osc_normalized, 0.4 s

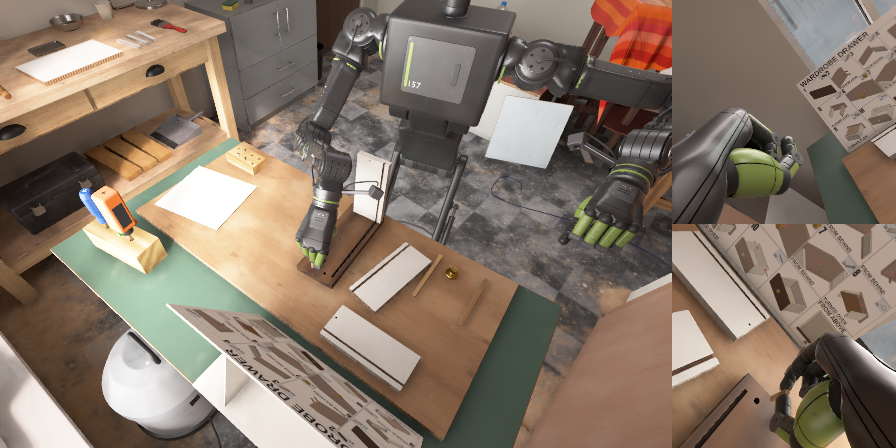R 573 -83 904, 0 -2 -100, 99 10 0, 0, tips 17 36 106, 19 54 108, 7 44 65, -10 42 57, -22 41 52. L 509 356 1104, 49 -13 -86, -83 23 -51, 0, tips 35 -65 102, 20 -42 64, 5 -40 64, -10 -38 59, -22 -38 55. Base. Camera 1025 149 1594, -61 -27 -74, -42 91 1

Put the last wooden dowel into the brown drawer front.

[0.018, 0.024, -0.135, 0.000, 0.000, 0.000, 1.00, 0.000, 0.000, 0.000, 0.000, 0.000, 0.000, 0.000, 0.000, 0.000, 0.000, 0.000, 0.000, 0.000, 0.000, 0.000, -0.001, -0.002, 0.002, 0.000, 0.000, 0.000, 1.00, 0.000, 0.000, 0.000, 0.000, 0.000, 0.000, 0.000, 0.000, 0.000, 0.000, 0.000, 0.000, 0.000, 0.000, 0.000, 0.000, 0.000, 0.000]
